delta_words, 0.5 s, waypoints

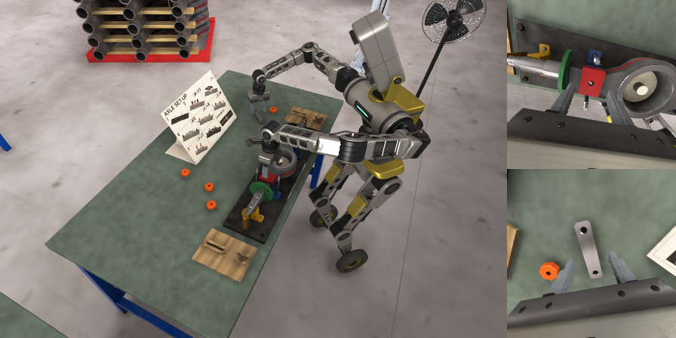R 35 1059 1423, 0 100 0, -95 0 -32, 61. L 68 939 857, -1 100 0, 44 0 90, 58. Base. Camera 1933, 0 74 68, 100 -1 0

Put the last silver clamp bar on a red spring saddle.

R right 2 down 38 tipaway 0 L right 0
